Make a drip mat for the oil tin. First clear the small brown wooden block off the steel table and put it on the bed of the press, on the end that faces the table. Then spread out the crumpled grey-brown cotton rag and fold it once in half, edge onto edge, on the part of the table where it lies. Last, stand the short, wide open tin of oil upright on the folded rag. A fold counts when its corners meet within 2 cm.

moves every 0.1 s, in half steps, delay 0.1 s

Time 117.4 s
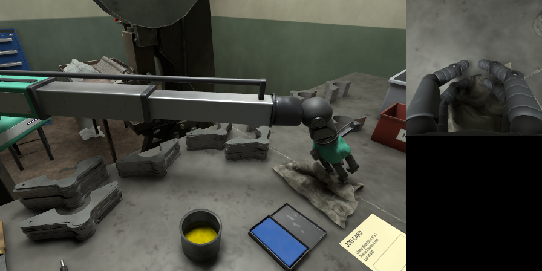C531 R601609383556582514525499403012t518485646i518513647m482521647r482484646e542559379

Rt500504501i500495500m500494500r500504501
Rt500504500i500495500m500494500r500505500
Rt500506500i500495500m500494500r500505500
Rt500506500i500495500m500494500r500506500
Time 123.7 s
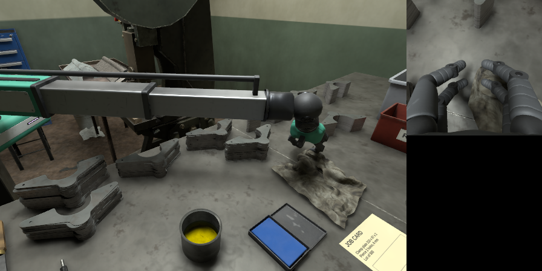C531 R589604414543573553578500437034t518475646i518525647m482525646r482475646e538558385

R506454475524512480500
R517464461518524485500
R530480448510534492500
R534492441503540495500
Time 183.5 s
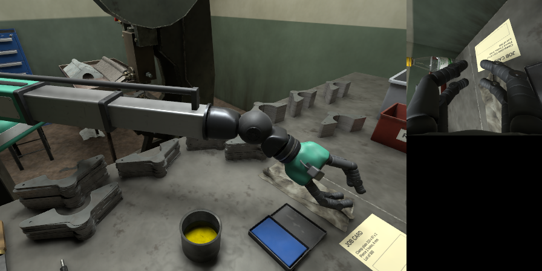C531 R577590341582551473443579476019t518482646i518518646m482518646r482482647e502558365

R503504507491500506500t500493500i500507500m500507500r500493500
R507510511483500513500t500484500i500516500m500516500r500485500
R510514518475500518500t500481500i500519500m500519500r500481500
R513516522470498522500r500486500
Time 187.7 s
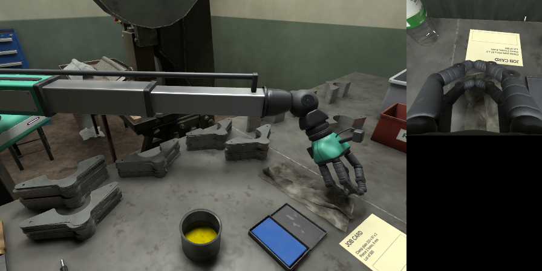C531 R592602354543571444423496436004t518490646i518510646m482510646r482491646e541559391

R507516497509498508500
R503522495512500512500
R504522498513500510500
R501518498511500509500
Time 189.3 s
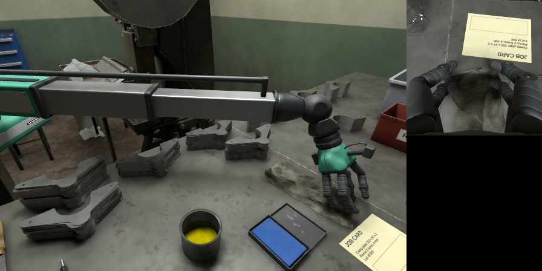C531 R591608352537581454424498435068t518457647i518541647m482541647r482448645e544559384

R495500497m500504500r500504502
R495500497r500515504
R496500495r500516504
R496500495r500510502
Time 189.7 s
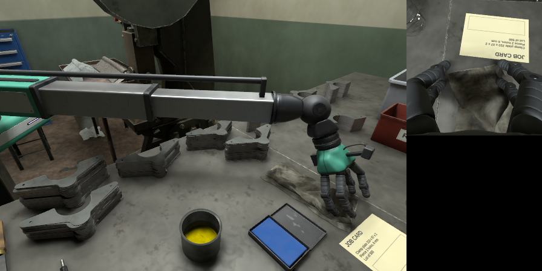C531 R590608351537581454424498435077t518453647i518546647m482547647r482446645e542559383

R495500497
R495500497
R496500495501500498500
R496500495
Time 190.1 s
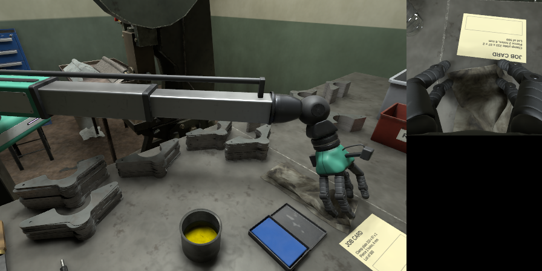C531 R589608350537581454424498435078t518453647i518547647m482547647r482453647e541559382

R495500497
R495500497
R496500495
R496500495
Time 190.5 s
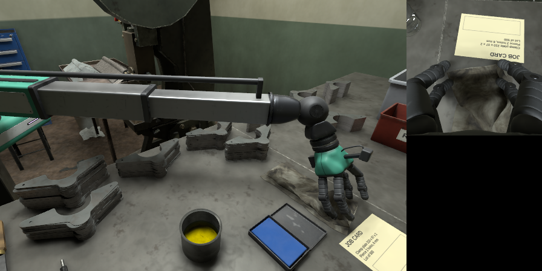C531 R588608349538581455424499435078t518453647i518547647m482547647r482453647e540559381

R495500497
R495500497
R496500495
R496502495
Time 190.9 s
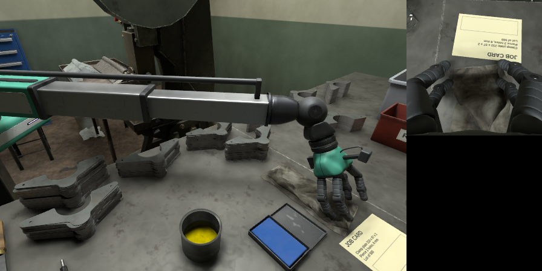C531 R587608348538581455424499435078t518453647i518547647m482547647r482453647e539559380

R495500497
R497500498
hold
hold
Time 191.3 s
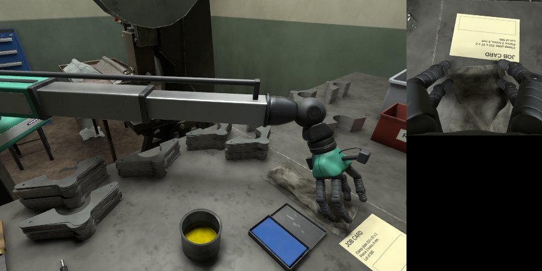C531 R586608348538581454424499435078t518453647i518547647m482547647r482453647e538559380

hold
R498490499496500495500
R497478501490500489500
R495468504482500484500
R493460507476500481500
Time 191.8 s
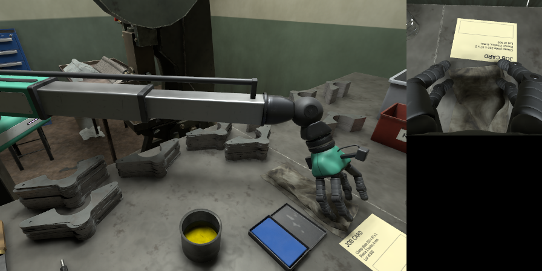C531 R586605347542576450424500435078t518453647i518547647m482547647r482453647e535559383

R483456520478502479500
R475460529481502481500
R480474521487502490500
hold
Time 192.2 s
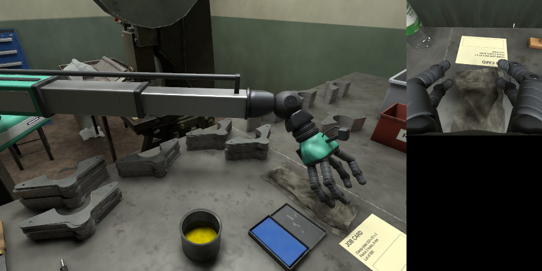C531 R582596352551561439423500436078t518453647i518547647m482547647r482453647e526559393

hold
hold
R476500528500502500500t500502500i500496500m500496500r500504500
R451500557500504500500t500510500i500489500m500489500r500511500
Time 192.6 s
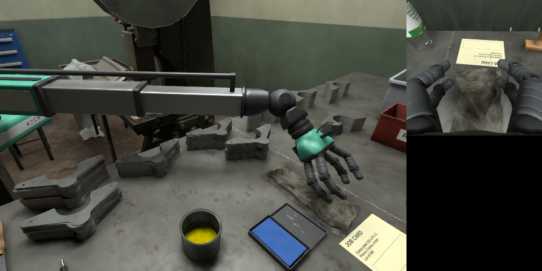C531 R581596352550560438423500437078t518453647i518547647m482547647r482453647e524559395

R439500568500506500500i500490500m500489500
R442502568500506500500t500504500i500495500m500495500r500505500
R443500566500506500500t500501500i500499500m500499500r500501500
R443502566500506500500t500506499i500491499m500491499r500509499
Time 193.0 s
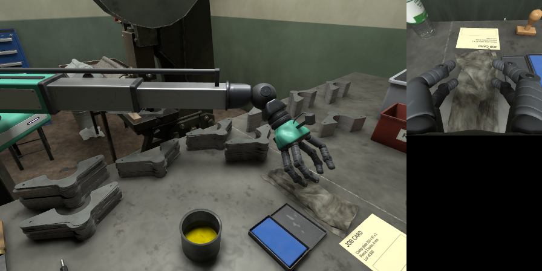C531 R568596368548560436420500440060t518461647i518537647m482538647r482462647e512559410

R444506564502506501500t500503500i500499500m500498500r500502500
R449510560505506503500t500506500i500491499m500491499r500509499
R470516533509504505500t500499500i500503500m500503500r500497500
R494518510511502509500m500503500
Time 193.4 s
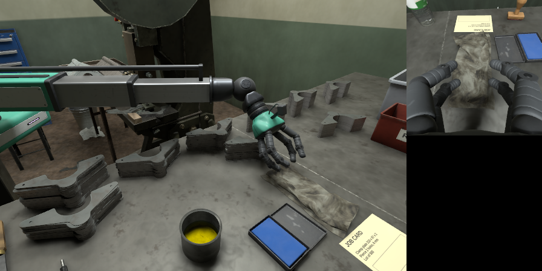C531 R557597381545562436418500443049t518467647i518531646m482532646r482468646e504559420

R501514498
hold
R500502500
hold
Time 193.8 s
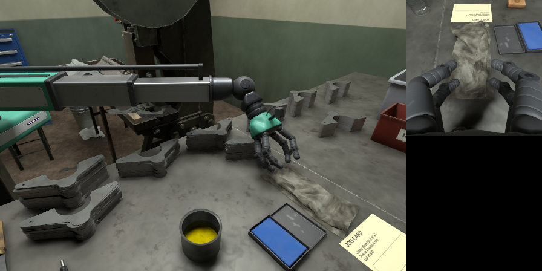C531 R556600381542566438417500444055t518464646i518536646m482536647r482464646e506559419

R500502500503500499500i500499500m500499500r500501500
R499512497509500501500t500504500i500494500m500493500r500506500
R500522493516500505500t500500501i500500501m500499500r500500501
R501528494518498509500t500500501i500501500m500501500r500499500
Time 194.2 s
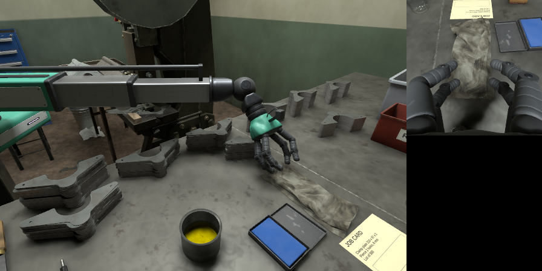C531 R556602380541571442417502444051t518466647i518533646m482532647r482467646e506559416

R503528495519498511500t500499500i500502500r500498500
R503524495517500510500
R501518498512500507500
R500512500507500504500
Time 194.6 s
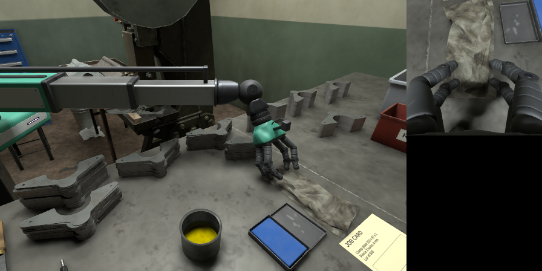C531 R557608380536580452417503444054t518465647i518535647m482535647r482465647e510558411

R501508498505500503500
hold
hold
hold
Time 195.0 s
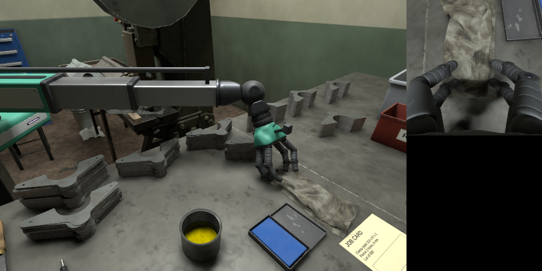C531 R557609380535581453417503444054t518465647i518535647m482534646r482465647e510559410

R505502503500500500500t500492500i500508500m500511501r500492500
R509500505t500483500i500517500m500522500r500483500
R509500505m500525500
R505500503m500525500
R503502502m500520499
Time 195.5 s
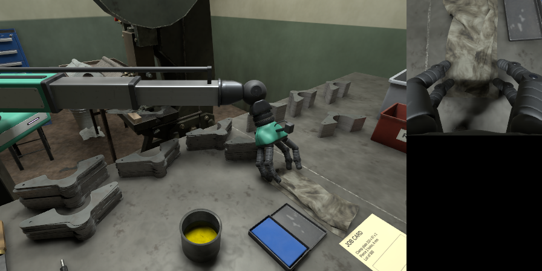C531 R558608381534581453418502443084t518450647i518550647m482548646r482450647e512559411

R504502500m500515499
R504500500
R503500502m500506499
R503500502501500498500m500502500
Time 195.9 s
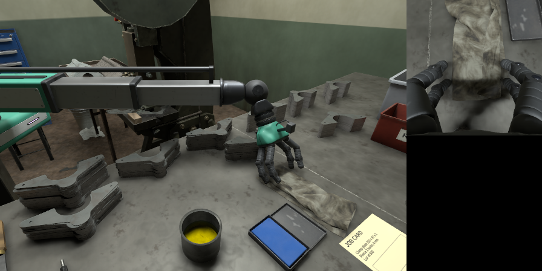C531 R559609382534581453417501444087t518448647i518551647m482562646r482448647e513559412

R505500503m500499500
R505498503m500496501
R505498503m500492501
Rm500491501
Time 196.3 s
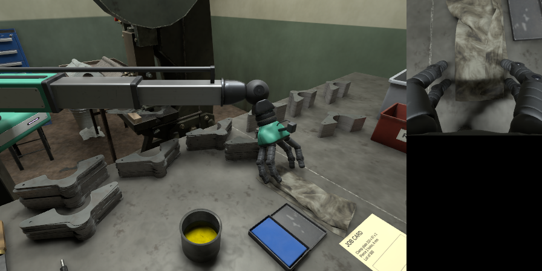C531 R560609382534581453417502444087t518448647i518551647m482563645r482448647e514559412

R503500502m500490501
Rm500490501
Rm500490501
Rm500490501
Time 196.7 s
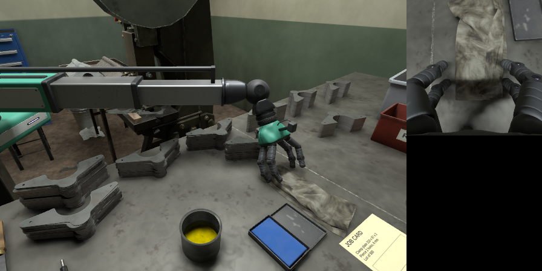C531 R560609382534581453417502444087t518448647i518551647m482556646r482448647e514559412

Rm500491501
Rm500491501
hold
R502498501499500497500m500492501
R501488503491500495500m500492501
R500480504486500492500
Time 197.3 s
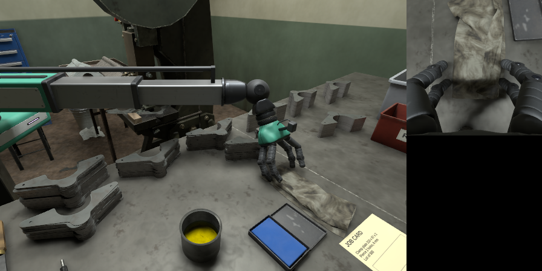C531 R560608382534580451417501444087t518448647i518551647m482549647r482448647e514559414

R498476503485500491500m500503500
R497480501488500493500m500505500
R500488500m500506500
R500496500498500499500
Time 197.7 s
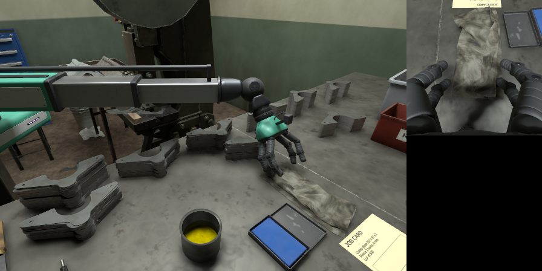C531 R560604383539573444418500443087t518448647i518551647m482550647r482448647e511559417

hold
hold
R502500501t500508500i500493500m500494500r500507500
R503500502t500513500i500488500m500489500r500512500
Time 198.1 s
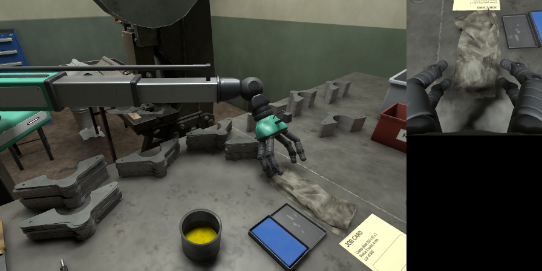C531 R560603383539573444418500443084t518450647i518550647m482551647r482449647e511559418

R503500502499500502500i500488500m500489500r500512500
R504498500i500488500m500489500r500512500
Rt500503500i500488500m500488500r500512500
R502500501t500508500i500488500m500488500r500512500
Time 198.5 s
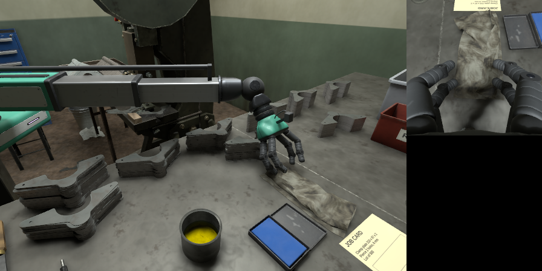C531 R561603383538573443418499443058t518461647i518535647m482537647r482465647e512559418

R503500502499500502500t500511500i500488500m500488500r500512500
Rt500512500i500488500m500487500r500512500
R503498502t500512500i500488500m500487500r500512500
Rt500512500i500488500m500487500r500512500
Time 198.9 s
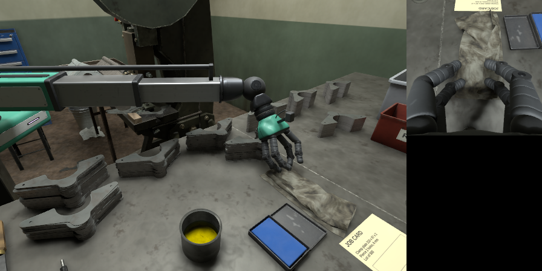C531 R562603383538573443418498443030t518475647i518521647m482522647r482479647e513559419

R503500502499500502500t500512500i500495500m500494500r500507500
R504500500t500505500i500494500m500493500r500505500
Rt500505500i500496500r500504500
R502498501t500503499i500494498m500493498r500506498
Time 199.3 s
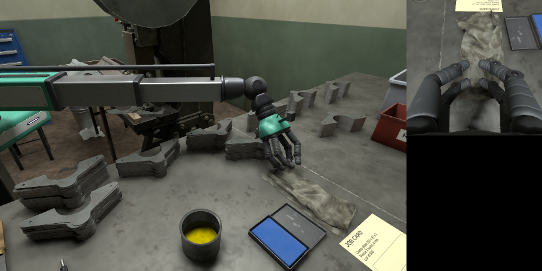C531 R562603384537573442418498443011t518485647i518513647m482513647r482487647e514559419

R503498502497500501500t500511496i500485494m500484493r500515494
Rt500502499i500496499m500496498r500503499
R504500500t500505498i500492497m500492497r500508497
Rt500498502i500506503m500505502r500496502
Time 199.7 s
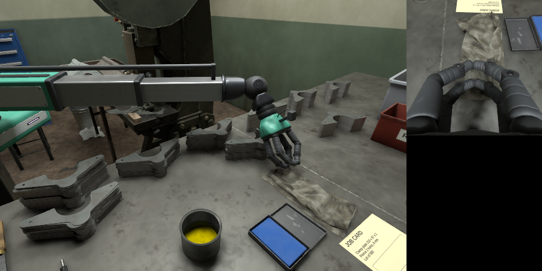C531 R563603384537572441418497444000t518491645i518505644m482506645r482493645e515559420

R503500502i500506502
R503500502499500502500
hold
R504500500
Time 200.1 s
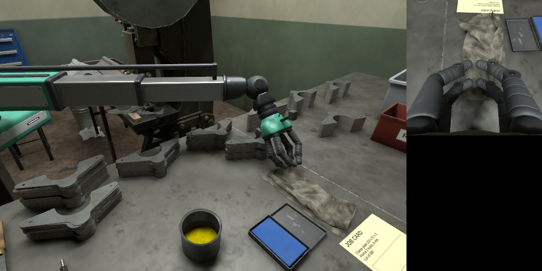C531 R564603384536572441418496444005t518489647i518511646m482510646r482490646e516559420

hold
R503500502499500502500
hold
R503500502
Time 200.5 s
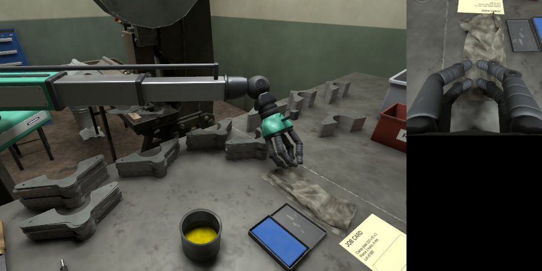C531 R564603384536572441418495444006t518489647i518511646m482511646r482490646e517559421

R503498499
R503500499
R503512499506502506500
R504522498513502510500
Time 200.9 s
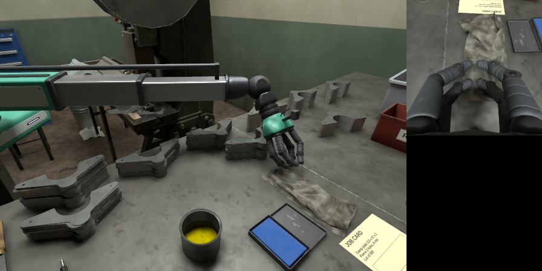C531 R565604385534574442417494444006t518489647i518511646m482511646r482490646e519559420

R503522495514500511500
R501518498512500507500
R500512500509500505500
R501508498
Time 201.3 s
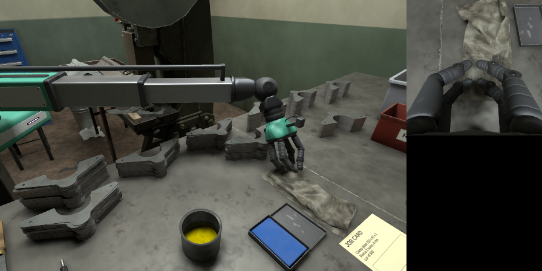C531 R565608384529581449418494444006t518489647i518511646m482511646r482490646e522559416

hold
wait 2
Rr500499501
R497500498t500491500i500508500m500508500r500489501
R493500496501502498500t500483500i500516500m500517500r500478500
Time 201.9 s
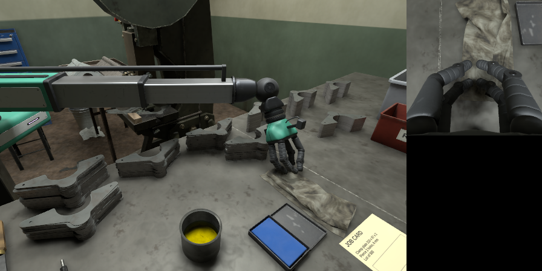C531 R565608384529581449418494443006t518489647i518511646m482511647r482490646e522559416

R493500493502502497500t500477500i500523500m500524500r500467499
R494500494t500475500i500527500m500527500r500459497
R495500497501498498500t500474500i500528500m500528500r500454494
R495500497t500475500i500528500m500528500r500453491
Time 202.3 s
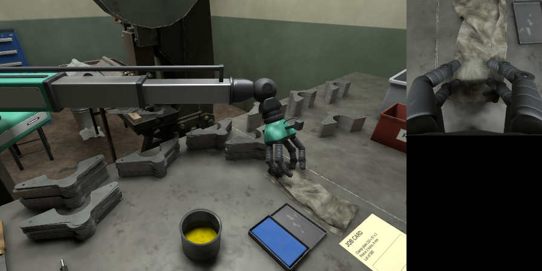C531 R564608383530581450417496444060t518461647i518537647m482537647r482456645e520559414

R494500494t500478500i500525500m500531499r500458489
R496500495m500518499r500492502
R495500497501502498500t500490499m500507499r500512507
R495500497t500495499r500519509
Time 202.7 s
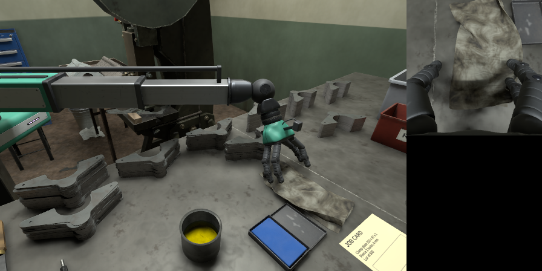C531 R563609382531581450418497444114t518436647i518565647m482568647r482416639e518559413

R495500497t500498499r500512505
R495500497t500501500
R495500497t500501500
R495500497
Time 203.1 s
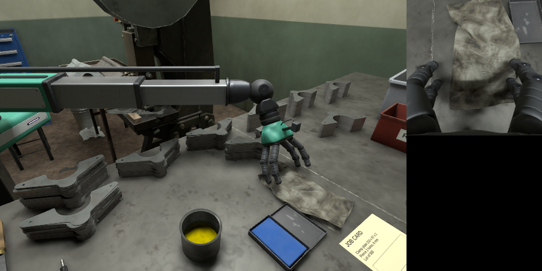C531 R561609381531581450417498444118t518433646i518566647m482567647r482432646e517559413

R495500497r500501500
R493500496
R495500497
R495500497
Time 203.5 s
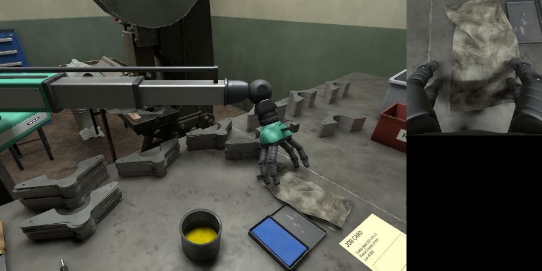C531 R560609381531581450417498444117t518433647i518566647m482567647r482432646e516559412

R495500497501500498500
R495500497
R495500497
R495500497
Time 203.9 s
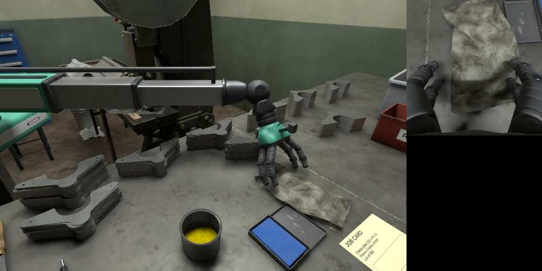C531 R559609380532581451417499444117t518433646i518566647m482567647r482433646e514559411

R495500497
R496500495
R496500495
R495500497
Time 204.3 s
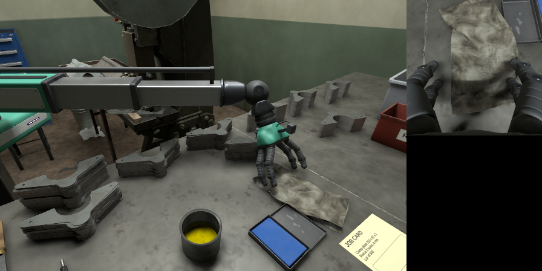C531 R558609379532581451417499444117t518433646i518566647m482567647r482433646e513559410

R495500497
R493500496
R493500496
R495500497
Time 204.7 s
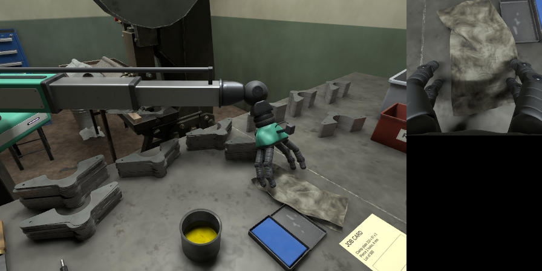C531 R557609378532581451417499444117t518433646i518566647m482567647r482433646e512559410

R496500495
R496500495
R495500497
R495500497
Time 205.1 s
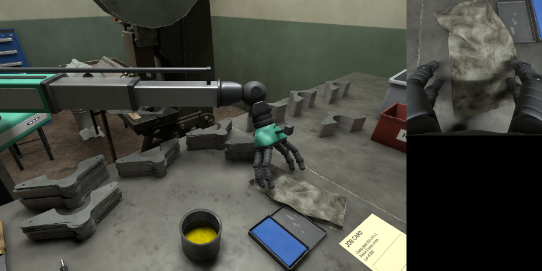C531 R556609377532581451417499444117t518433646i518566647m482567647r482433646e511559409

R495500497
R495500497
R495500497
R495500497
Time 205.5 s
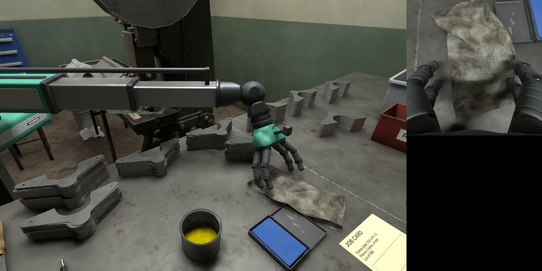C531 R554609377532581451417499444117t518433646i518566647m482567647r482433646e510559408

R495500497
hold
hold
R500500500
